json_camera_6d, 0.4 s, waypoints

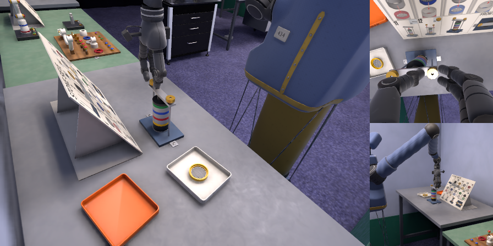R -99 -144 685, -7 76 65, -44 -61 66, 30, tips 0 -27 177, 15 25 178, -15 26 178. Base. Camera 1347, 8 -76 -65
{"arm": {"position": [-0.099, -0.144, 0.685], "rotation": [-0.895, 0.235, -0.379, -0.440, -0.606, 0.663], "gripper": 0.030, "thumb": [0.000, -0.027, 0.177], "index": [0.015, 0.025, 0.178], "middle": [-0.015, 0.026, 0.178]}, "base": [0.000, 0.000, 0.000]}

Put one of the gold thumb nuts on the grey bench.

{"arm": {"position": [-0.101, -0.143, 0.685], "rotation": [-0.946, -0.260, 0.192, 0.314, -0.598, 0.738], "gripper": 0.030, "thumb": [0.000, -0.027, 0.177], "index": [0.015, 0.025, 0.177], "middle": [-0.015, 0.026, 0.177]}, "base": [0.000, 0.000, 0.000]}
